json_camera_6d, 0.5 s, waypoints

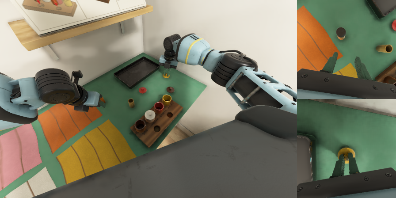R 125 -174 689, 0 58 81, 94 28 -20, 13. L -238 28 460, 2 29 96, 100 4 -3, 49. Base. Head -19 54. Camera 481, 0 -58 -81
{"right": {"position": [0.125, -0.174, 0.689], "rotation": [0.348, -0.764, 0.544, 0.937, 0.284, -0.201], "gripper": 0.013}, "left": {"position": [-0.238, 0.028, 0.460], "rotation": [0.048, -0.955, 0.291, 0.999, 0.041, -0.032], "gripper": 0.049}, "base": [0.000, 0.000, 0.000], "head": [-0.330, 0.948]}

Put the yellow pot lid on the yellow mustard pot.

{"right": {"position": [0.124, -0.174, 0.689], "rotation": [0.346, -0.765, 0.543, 0.938, 0.282, -0.202], "gripper": 0.009}, "left": {"position": [-0.273, 0.001, 0.492], "rotation": [0.048, -0.956, 0.291, 0.999, 0.041, -0.030], "gripper": 0.049}, "base": [0.000, 0.000, 0.000], "head": [-0.330, 0.948]}
